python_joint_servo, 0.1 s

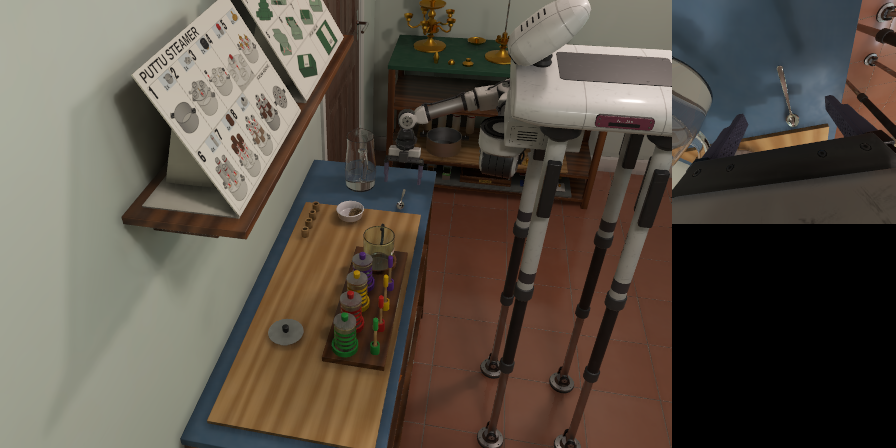R joints 101 98 -105 114 108 -70 97, 552 -261 848, 0 28 -96, -100 0 0, 109. Torso joints 647. Base. Camera 353 1681 2113, 18 -78 -60, -98 -21 -2
arm.servo_j([1.758, 1.707, -1.836, 1.984, 1.882, -1.229, 1.686])
arm.gripper.move(0.109)
torso.move(0.647)
base.move(0.000, 0.000, 0.000)

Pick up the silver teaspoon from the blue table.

arm.servo_j([1.754, 1.693, -1.853, 1.980, 1.862, -1.216, 1.691])
